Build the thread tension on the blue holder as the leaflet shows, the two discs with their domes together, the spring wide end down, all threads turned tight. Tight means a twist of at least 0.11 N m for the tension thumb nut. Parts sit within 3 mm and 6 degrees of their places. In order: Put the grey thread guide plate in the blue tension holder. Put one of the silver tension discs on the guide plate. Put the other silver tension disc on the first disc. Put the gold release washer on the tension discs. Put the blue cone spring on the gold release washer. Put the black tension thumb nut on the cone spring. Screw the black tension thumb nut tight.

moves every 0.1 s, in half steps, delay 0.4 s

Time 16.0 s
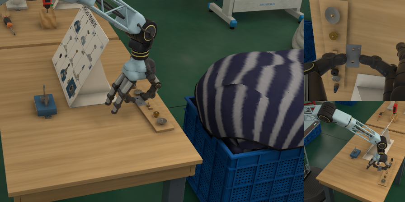C530 R499713621501600500410501456026t500472658i530602673m500521661r470602673e428583556

R389478504500504502500i500498501r500498501
R388484514
R388488524499504504500
R390492533
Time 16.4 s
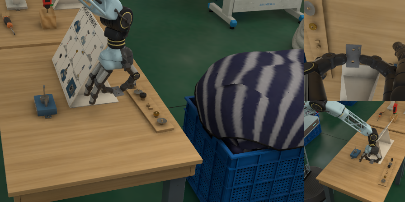C530 R478703617501600500409501459026t500472658i530596675m500521661r470596675e419563550

R395496540500504502500
R397498549
R404502556500504502500
R411506558
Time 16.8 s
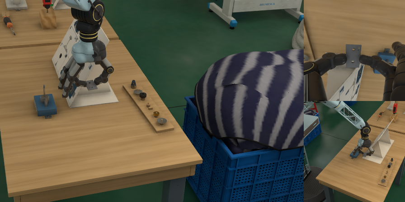C530 R454700620501600500408501462026t500472658i530595676m500521661r470595676e409550552

R428506556500502502500
R442508551500502502500
R460512540
R474514527502502500500
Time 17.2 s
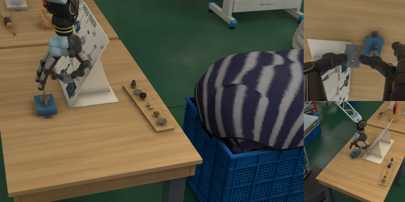C530 R433700630501600500407501464026t500472658i530595676m500521661r470595676e401543561

R487508513
hold
hold
hold
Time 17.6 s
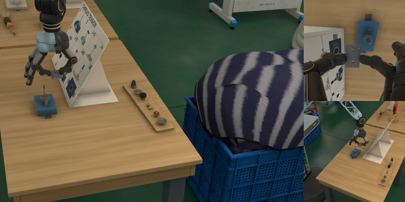C530 R422703639500600499406500466026t500472658i530595676m500521661r470595676e398543571

R492502482
R483504464
R477508448
R475512445
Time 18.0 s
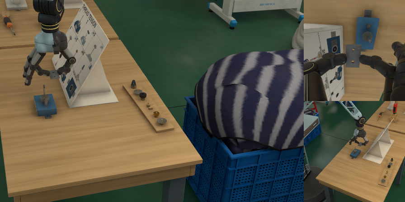C530 R421703640500600500406500466026t500472658i530595676m500521661r470595676e397543572

R479514454500502502500
R485512466
R494508482
hold
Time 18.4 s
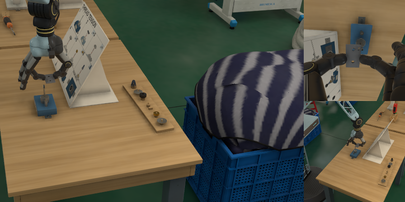C530 R417705632500600501406501466026t500472658i530595676m500521661r470595676e396541570

hold
R498504500
R498508500
R498508500
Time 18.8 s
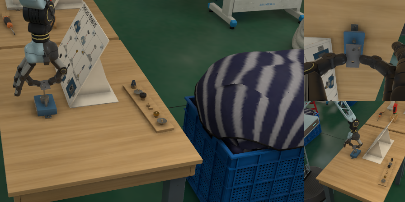C530 R415707626500600500406500467026t500472658i530595676m500521661r470595676e395540568

R500508500
R500508500
R500508500
R500504500
hold
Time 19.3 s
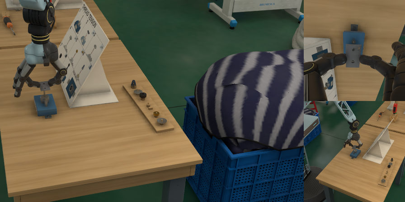C530 R415708626499600500406500467026t500472658i530595676m500521661r470595676e396541569

hold
R500518500
R500534500
R500540500
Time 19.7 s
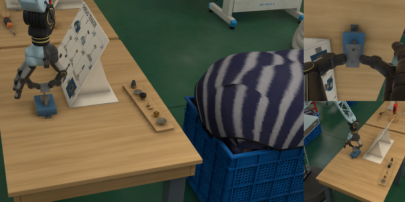C530 R415710626499600500406500467026t500472658i530595676m500521661r470595676e397541570

R500532500500500498500
R498522498
R498514500
R500510500
